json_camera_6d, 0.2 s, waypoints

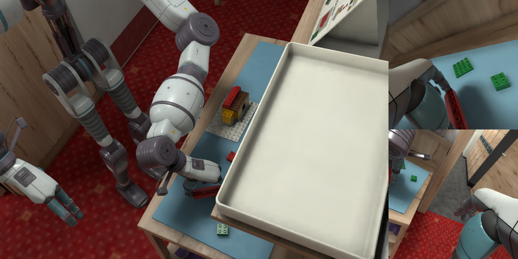R -360 193 967, 13 58 80, 78 44 -44, 119, tips 21 -14 152, 30 130 154, 6 130 155. L 41 189 1137, 12 58 80, -99 17 2, 59, tips 22 -4 154, 22 -113 155, 9 -54 79. Base. Camera 1096, -12 -58 -80
{"right": {"position": [-0.360, 0.193, 0.967], "rotation": [0.608, -0.686, 0.400, 0.783, 0.436, -0.443], "gripper": 0.119, "thumb": [0.021, -0.014, 0.152], "index": [0.030, 0.130, 0.154], "middle": [0.006, 0.130, 0.155]}, "left": {"position": [0.041, 0.189, 1.137], "rotation": [0.120, 0.795, -0.595, -0.986, 0.166, 0.023], "gripper": 0.059, "thumb": [0.022, -0.004, 0.154], "index": [0.022, -0.113, 0.155], "middle": [0.009, -0.054, 0.079]}, "base": [0.000, 0.000, 0.000]}

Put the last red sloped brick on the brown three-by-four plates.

{"right": {"position": [-0.360, 0.193, 0.967], "rotation": [0.608, -0.685, 0.402, 0.783, 0.437, -0.442], "gripper": 0.119, "thumb": [0.021, -0.013, 0.152], "index": [0.030, 0.130, 0.154], "middle": [0.006, 0.130, 0.155]}, "left": {"position": [0.050, 0.163, 1.145], "rotation": [-0.044, 0.813, -0.580, -0.993, 0.028, 0.115], "gripper": 0.044, "thumb": [0.023, -0.040, 0.150], "index": [0.025, -0.076, 0.153], "middle": [0.009, -0.056, 0.078]}, "base": [0.000, 0.000, 0.000]}
